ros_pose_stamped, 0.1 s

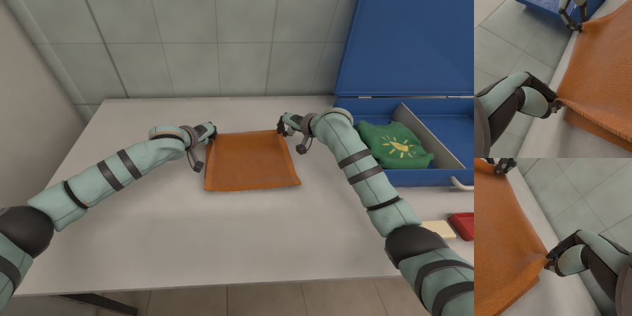R 696 -185 55, 33 9 -94, 81 49 33, 0, tips 11 36 104, 16 49 106, 4 41 102. L 674 49 51, 42 -9 -90, -70 60 -39, 0, tips 12 -39 102, 16 -47 105, 3 -48 104. Base. Head -3 36. Camera 193 -5 508, 66 -4 -75, -5 -100 1
right_pose: {position: {x: 0.6964, y: -0.1847, z: 0.0551}, orientation: {x: 0.492, y: 0.853, z: 0.125, w: 0.123}}
right_gripper: {position: 0.0000}
right_thumb: {thumb_x: 0.0111, thumb_y: 0.0357, thumb_z: 0.1035}
right_index: {index_x: 0.0159, index_y: 0.0494, index_z: 0.1060}
right_middle: {middle_x: 0.0042, middle_y: 0.0411, middle_z: 0.1022}
left_pose: {position: {x: 0.6737, y: 0.0495, z: 0.0511}, orientation: {x: -0.426, y: 0.877, z: -0.136, w: 0.175}}
left_gripper: {position: 0.0000}
left_thumb: {thumb_x: 0.0122, thumb_y: -0.0387, thumb_z: 0.1021}
left_index: {index_x: 0.0158, index_y: -0.0469, index_z: 0.1048}
left_middle: {middle_x: 0.0032, middle_y: -0.0482, middle_z: 0.1042}
base: {forward: 0.0000, left: 0.0000, turn_left: 0.000}
head: {pan: -0.052, tilt: 0.627}

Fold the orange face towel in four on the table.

right_pose: {position: {x: 0.6986, y: -0.1851, z: 0.0482}, orientation: {x: 0.492, y: 0.853, z: 0.124, w: 0.124}}
right_thumb: {thumb_x: 0.0156, thumb_y: 0.0564, thumb_z: 0.0935}
right_index: {index_x: 0.0165, index_y: 0.0306, index_z: 0.0979}
right_middle: {middle_x: 0.0035, middle_y: 0.0399, middle_z: 0.1016}
left_pose: {position: {x: 0.6750, y: 0.0493, z: 0.0453}, orientation: {x: -0.427, y: 0.877, z: -0.136, w: 0.176}}
left_thumb: {thumb_x: 0.0158, thumb_y: -0.0557, thumb_z: 0.0934}
left_index: {index_x: 0.0165, index_y: -0.0330, index_z: 0.0984}
left_middle: {middle_x: 0.0037, middle_y: -0.0425, middle_z: 0.1014}
